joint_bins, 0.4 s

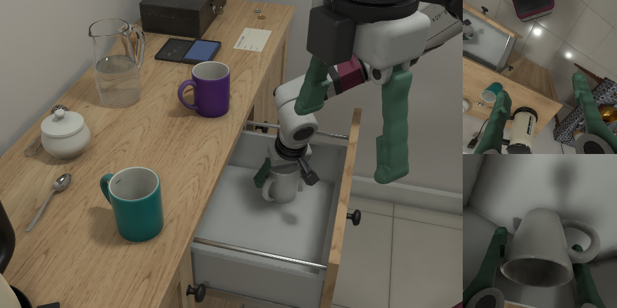R joints -5 41 65 -154 67 -86, 260 -497 631, -8 -30 -95, 97 -26 0, 100. L joints 114 1 1 -156 108 -156, 524 -48 1146, 0 0 -100, 0 100 0, 100. Torso joints 738. Camera 796 225 1421, -38 -68 -63, -87 49 0

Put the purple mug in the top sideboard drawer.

124 135 144 134 139 133 255 128 128 128 128 128 128 255 128
